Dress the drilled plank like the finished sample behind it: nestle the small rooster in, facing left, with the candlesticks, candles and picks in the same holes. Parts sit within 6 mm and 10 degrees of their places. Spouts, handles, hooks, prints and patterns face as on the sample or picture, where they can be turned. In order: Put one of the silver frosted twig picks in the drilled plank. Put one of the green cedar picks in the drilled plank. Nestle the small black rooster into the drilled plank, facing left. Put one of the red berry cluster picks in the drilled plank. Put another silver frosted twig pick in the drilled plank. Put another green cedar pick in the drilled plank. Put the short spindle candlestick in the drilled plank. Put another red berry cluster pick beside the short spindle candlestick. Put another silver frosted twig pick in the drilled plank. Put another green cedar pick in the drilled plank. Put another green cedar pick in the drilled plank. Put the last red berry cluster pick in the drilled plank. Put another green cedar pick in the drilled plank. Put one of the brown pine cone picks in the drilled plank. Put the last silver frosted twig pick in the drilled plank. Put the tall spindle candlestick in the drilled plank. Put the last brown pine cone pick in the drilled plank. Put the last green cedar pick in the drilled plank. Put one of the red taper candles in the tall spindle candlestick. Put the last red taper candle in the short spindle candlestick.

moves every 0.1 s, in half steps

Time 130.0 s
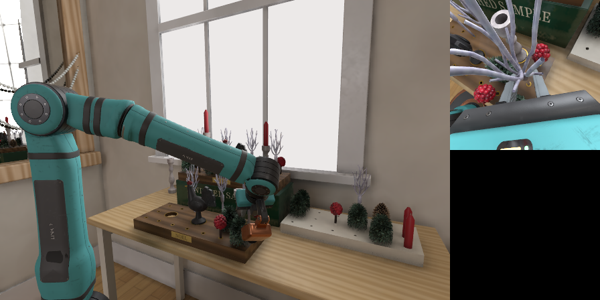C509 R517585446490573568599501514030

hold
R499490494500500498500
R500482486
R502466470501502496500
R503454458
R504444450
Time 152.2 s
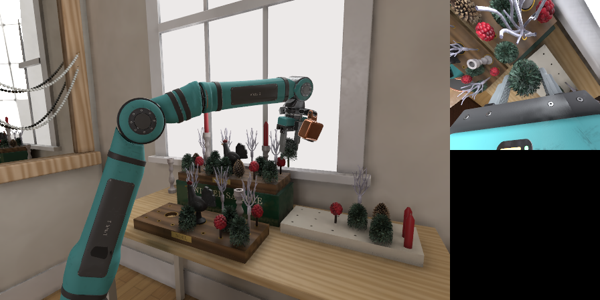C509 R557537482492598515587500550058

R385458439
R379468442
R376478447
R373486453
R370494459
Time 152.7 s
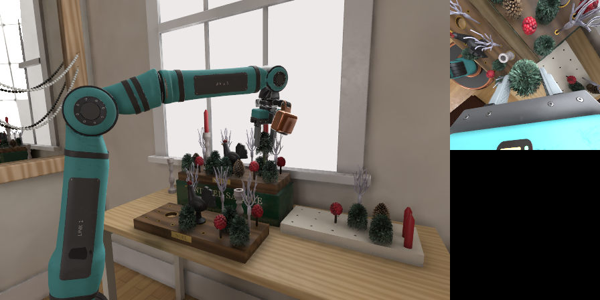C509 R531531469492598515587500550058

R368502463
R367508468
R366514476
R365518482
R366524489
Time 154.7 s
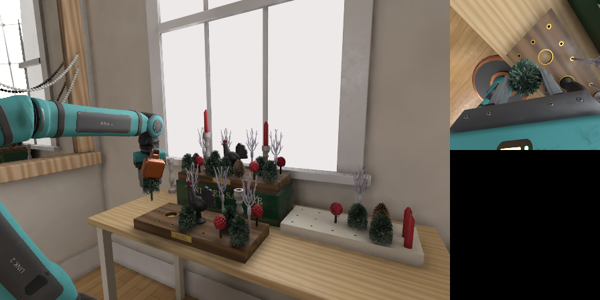C509 R424569479492599515587499550058

R452578528
R472566516
R487550508
R496536503
R498520500
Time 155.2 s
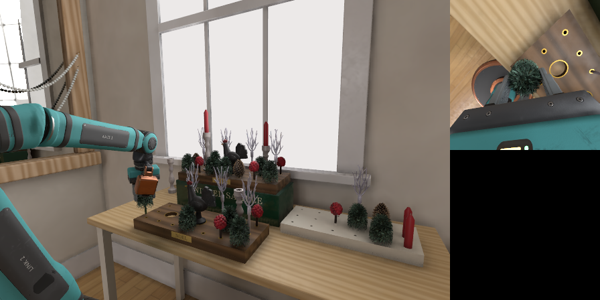C509 R417584482491598515587500550058

hold
hold
R500498500
hold
hold
hold
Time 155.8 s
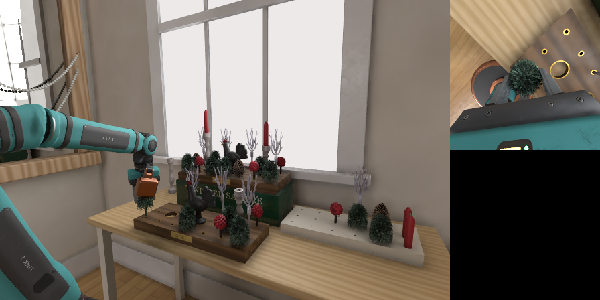C509 R417585482491598515587500550058

hold
hold
hold
R500500498
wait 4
R500500500
R498502500
R498504500
R498506498
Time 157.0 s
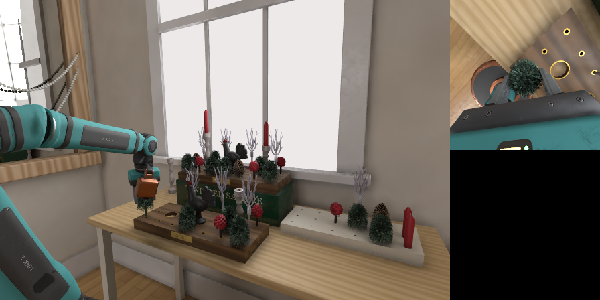C509 R417586482491598515587500550058

R500508498
R500510498
R500512500
R498512500
R498512500
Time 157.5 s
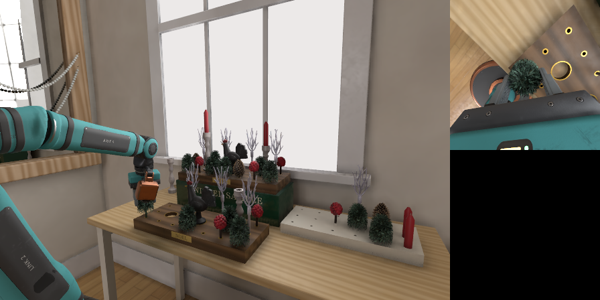C509 R417588482491598515587500550058

R498510498
R500512498
R500512498
R500512500
R498512500
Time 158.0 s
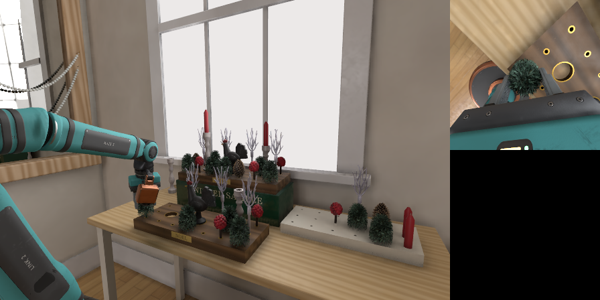C509 R417591482491598515587500550058

R498512500
R498512500
hold
R500502498
hold
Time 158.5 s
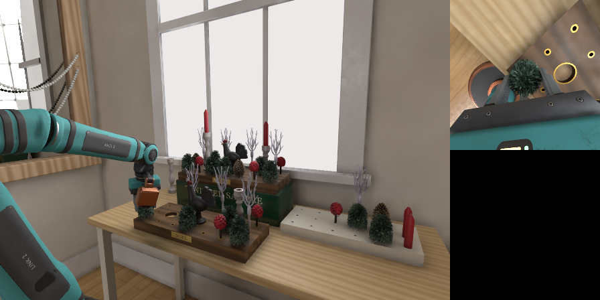C509 R417593482491598515587500550058

hold
hold
R500498500500500500510
R500498500500500500507
hold
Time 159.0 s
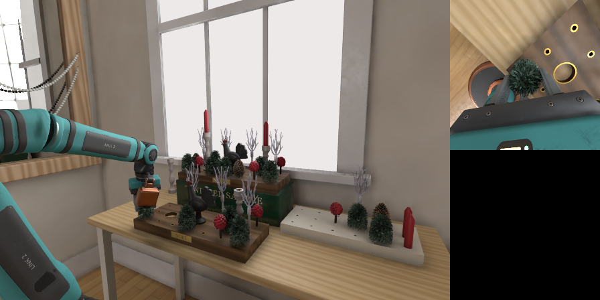C509 R417593482491598515587500550058

hold
hold
hold
hold
hold
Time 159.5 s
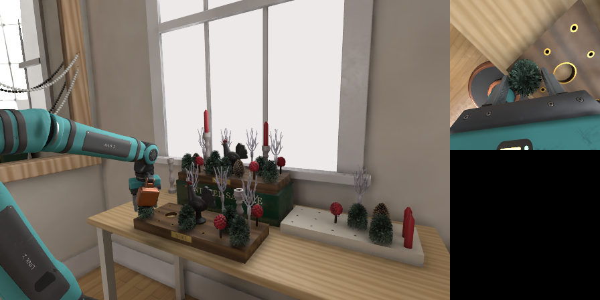C509 R417593482491598515587500550065

hold
R498488498
R498474498
R500448498
R502426498
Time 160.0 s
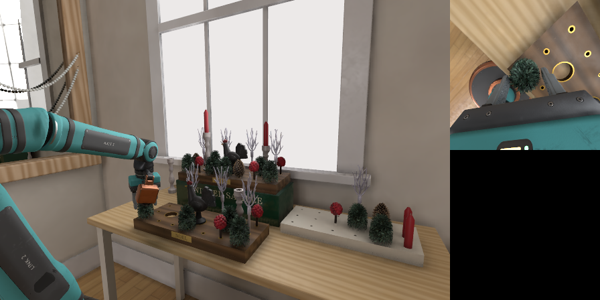C509 R417590482491598515587500550065

R513402494498498500500
R528388488
R549384480496498497500
R568390475496498497500
R585404467495496495500
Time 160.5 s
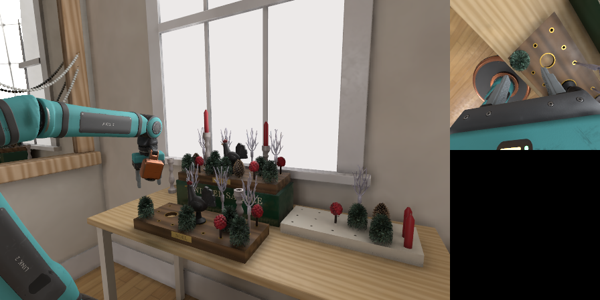C509 R425567480492599513586500551065

R597416464493496495500
R608430462491496495500
R616440463491496495500
R622450461491496495500
R624456464491494493500
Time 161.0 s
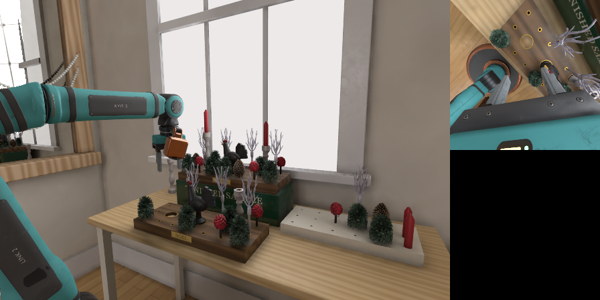C509 R448551472495600508584500554065

R626464464491494493500
R627470466489494492500
R629474466489494492500
R633478469489494492500
R633484471491494493500
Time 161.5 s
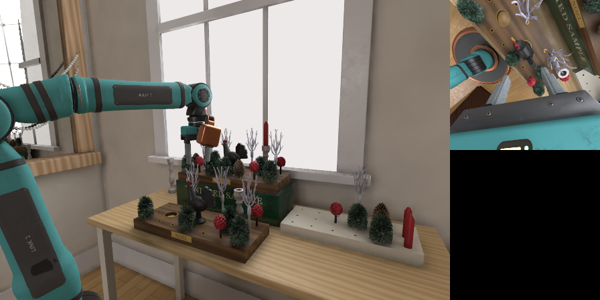C509 R477544465499600500582501558065

R635488473491494491500
R634494477489494491500
R634496479489494491500
R634500481489496492500
R635502483491494491500
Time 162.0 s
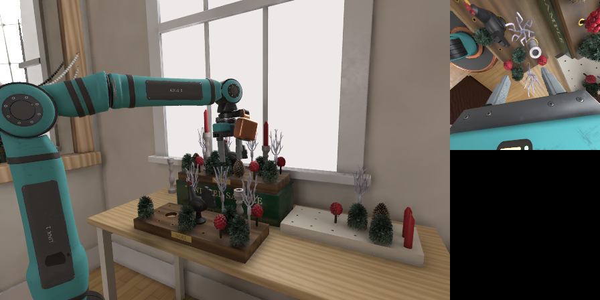C509 R506542460505600493579501561065

R635506485491494491500
R635510489491494491500
R634514491491494491500
R636518496491494491500
R633522497491494491500
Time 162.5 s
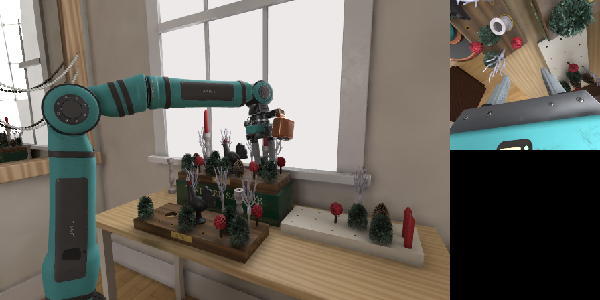C509 R536544458511599487576500565065

R633526499491494491500
R631530501491494491500
R630532505491494491500
R628538507491496491500
R626544508491496493500
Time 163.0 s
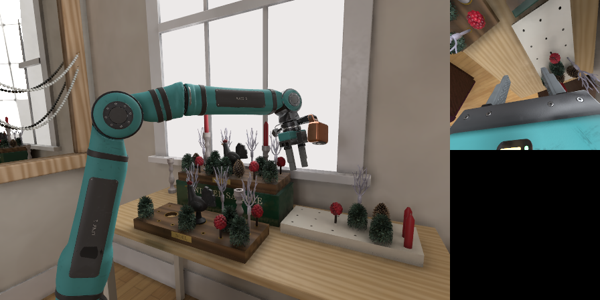C509 R565551459517597481574500568065

R622552510493496493500
R618558511493494493500
R610568510493494491500
R597578511
R575584510497498494500
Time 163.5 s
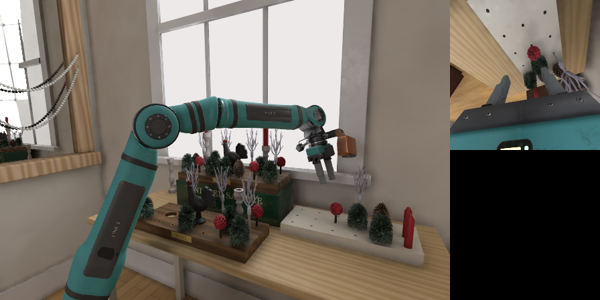C509 R591565461522595477571501570065

R552582507499498496500
R528564506
R512544502
R502522500
hold
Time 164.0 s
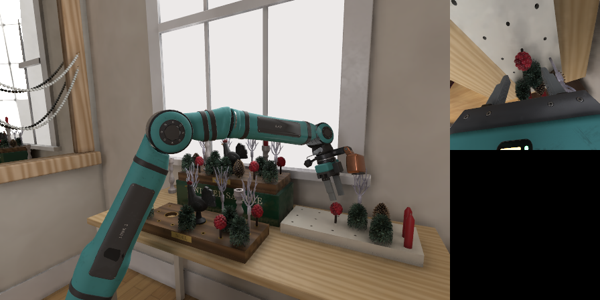C509 R599579462524594476570500571065

R498498500
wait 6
R496496499
hold
R496494501
hold
hold
hold
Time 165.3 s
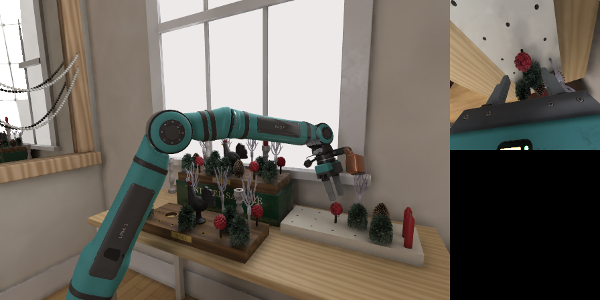C509 R599579463524594476570500571065

R498504498498500500486
R498512500
R498528500
R496538499
R496542499
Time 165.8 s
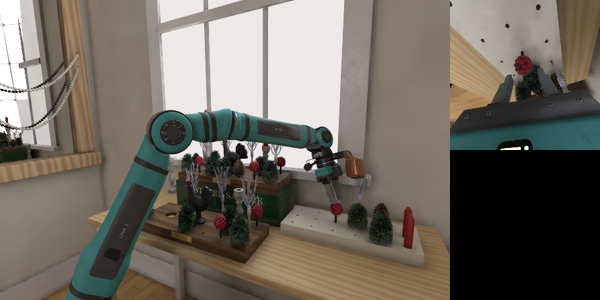C509 R599584463524594475570501571051

R496538499
R498530500
R498522500
R498510500
hold
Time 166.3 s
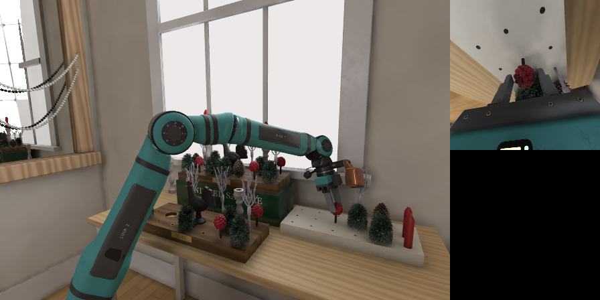C509 R599591463524594475570501571051

hold
hold
R498496500500500500486
hold
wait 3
R496498499500500498496
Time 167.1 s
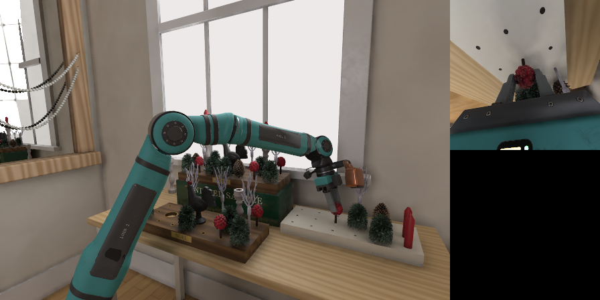C509 R599591463524594475570501571040

hold
hold
hold
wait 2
R498486500
R498474500
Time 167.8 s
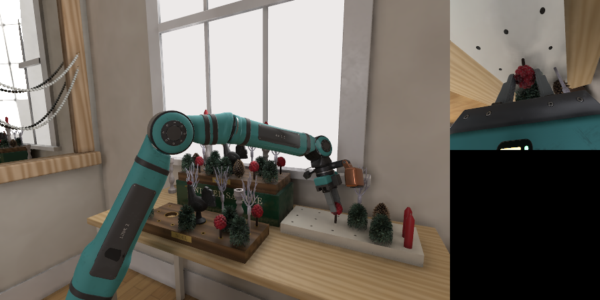C509 R599590463525594475570500571040

R498460500
R498450498
R495440495
R487434488
R467432472
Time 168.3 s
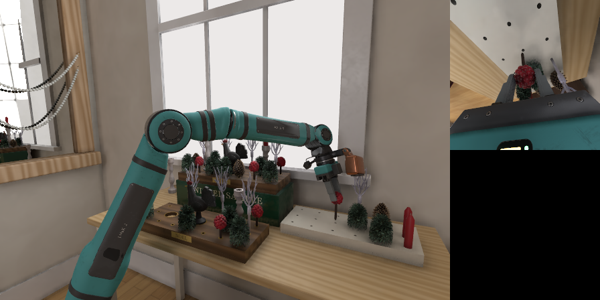C509 R598579462525594476570500571040

R446436451
R424444430
R410450418
R400458414
R396464414
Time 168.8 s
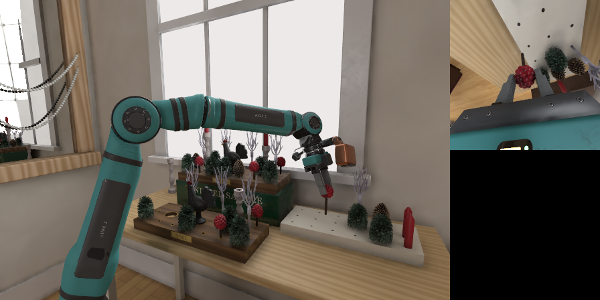C509 R580568445525594476570500571040

R392468419
R389472421
R385472426
R382474430
R379476436
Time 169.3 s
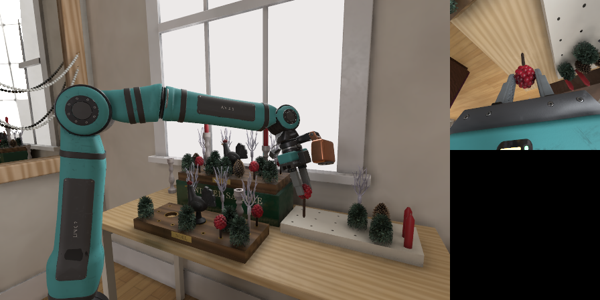C509 R556562429525594476570500571040

R374478443
R371480453
R368482461
R367484468
R364486478
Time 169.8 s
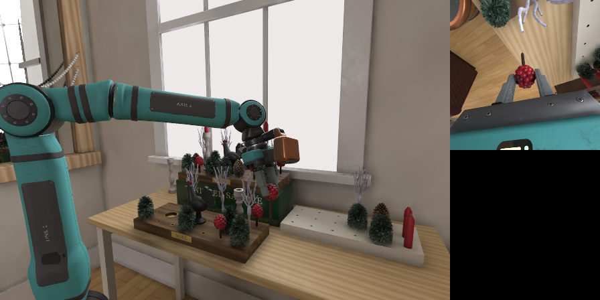C509 R528559419525594476570500571040

R362488490
R361490502
R363494514
R366496525502500502500
R368498535
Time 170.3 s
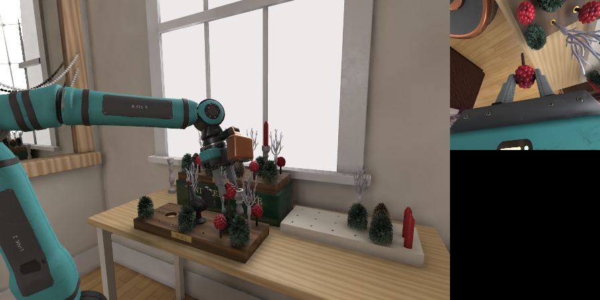C509 R498558421525594475570500571040

R371498546
R376502556
R379506565
R386508572
R391510575
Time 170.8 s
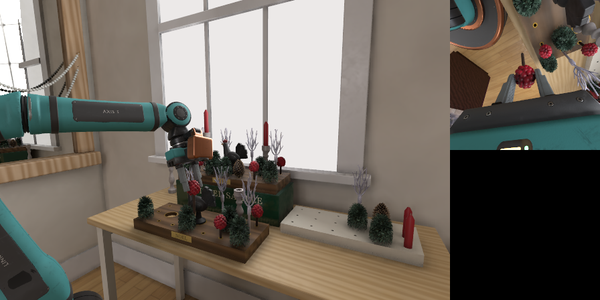C509 R471559434525594475570500571040

R399510580
R405514582
R408518587
R409522591
R411526597
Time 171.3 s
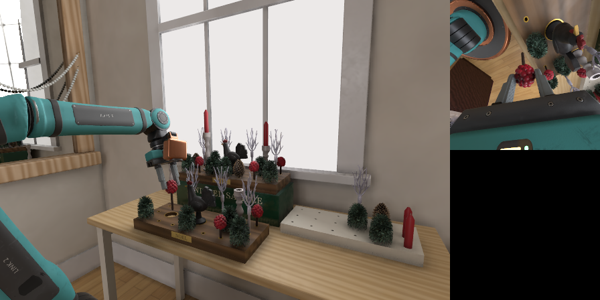C509 R450563452525594476570500571040

R412532599
R421544599
R428554591
R444560573
R464560548
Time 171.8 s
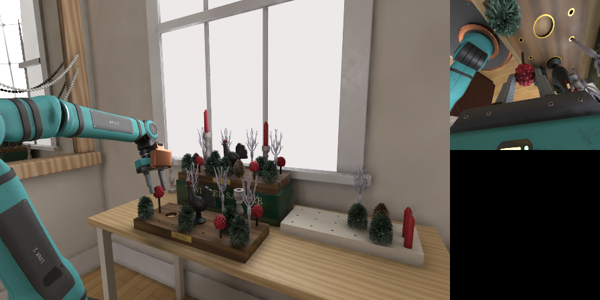C509 R434574471525594475570500571040

R481552526
R492542511
R497528504
hold
hold
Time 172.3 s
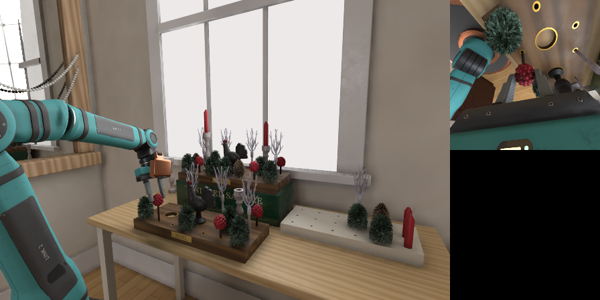C509 R433581473524594476570500571040

hold
hold
hold
R498498498
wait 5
R500500498
hold
hold
hold
hold
R498502498
R498508498
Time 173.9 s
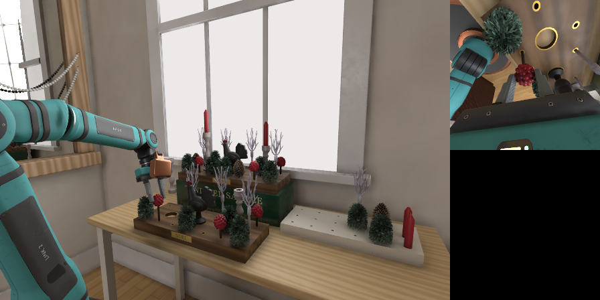C509 R433582473524594476570500571040

R498510498
R498512498
R498510498
R500512498
R500510500
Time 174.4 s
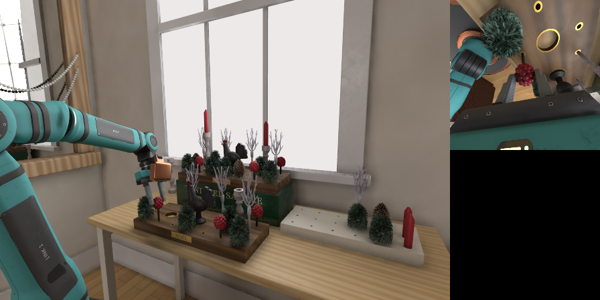C509 R433584473524594476570500571040

R500510498
R498510498
R498512498
R498512498
R498510500
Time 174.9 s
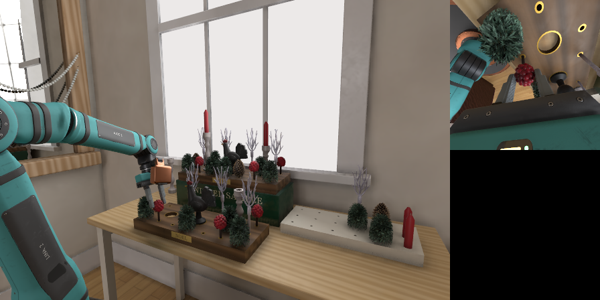C509 R433587473524594476570500571040

R498506500
hold
hold
hold
R500498498500500500511
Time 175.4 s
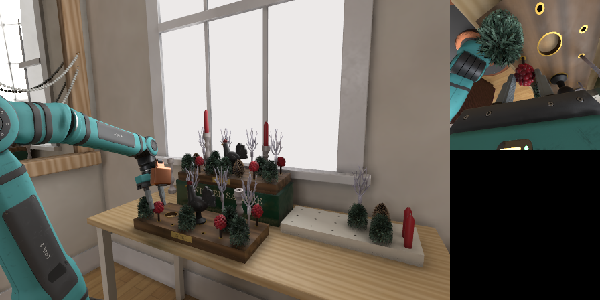C509 R433588473524594476570500571043

hold
hold
R498498498
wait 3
R498486498
R498472498
R498446498
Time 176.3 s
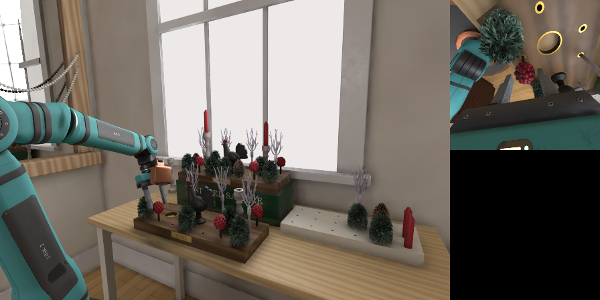C509 R433587473524594476570500571051

R500426498
R508400499
R521386497498498498500
R541380493496494497500
R562386490495488495500
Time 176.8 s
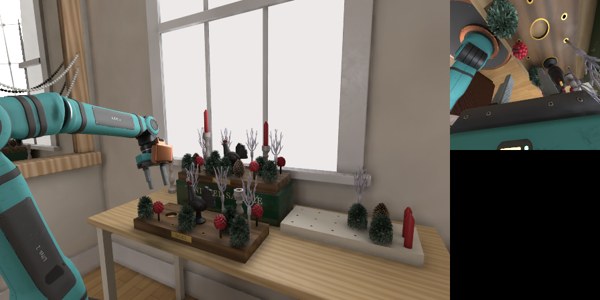C509 R436566472525594476569500572051

R584400489493484493500
R601416487493480491500
R613432486493478489500
R619442485492476487500
R625454484492474487500
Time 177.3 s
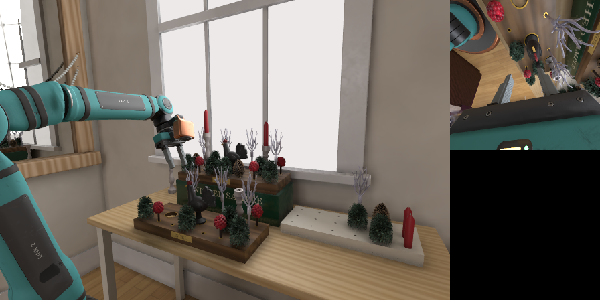C509 R458548470534591476558500581051

R627462484492472485500
R629472483492472485500
R631476483492472485500
R633484483494472485500
R633488485494472483500
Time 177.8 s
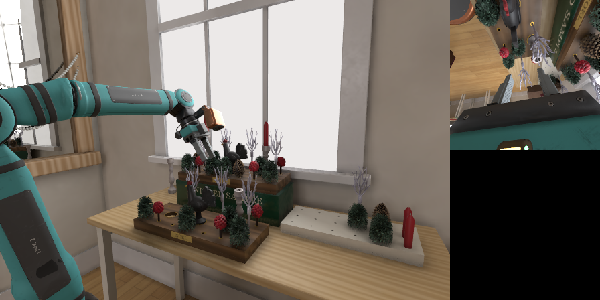C509 R486541467547586479540501592051

R631492483494470483500
R633496483494470483500
R633500483496470483500
R633504483498472482500
R633506485498472482500
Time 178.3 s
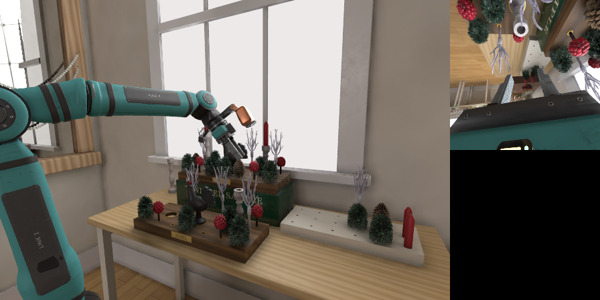C509 R516541464560579488519500598051

R633510485498472482500
R633512485498472484500
R631516485500472484500
R631518485500472482500
R629522485500472482500
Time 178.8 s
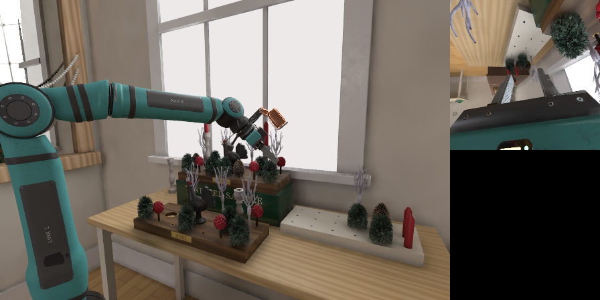C509 R545544461569572501498500600051

R629524485502472482500
R629526485502472484500
R627530484502472484500
R627534484502472484500
R625538484504472484500
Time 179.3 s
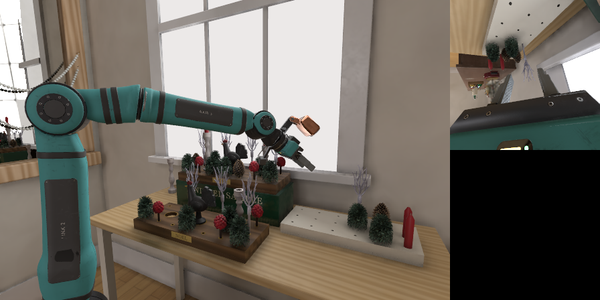C509 R573550458575564518477500597051

R623540486506474485500
R619544485506476485500
R615548487506476485500
R611556486504478486500
R605564487506478489500
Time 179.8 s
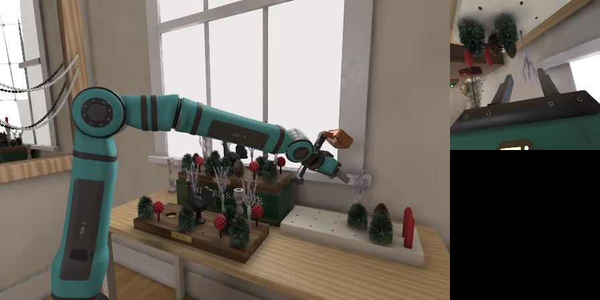C509 R600561456576555535459500591051

R588570489505482491500
R568570493503486492500
R541558495
R520540499501496496500
R504520499
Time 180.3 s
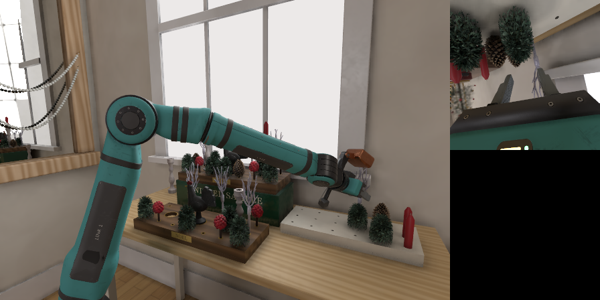C509 R615575454575551543450500587051

R498508500
hold
hold
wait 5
R496494501
hold
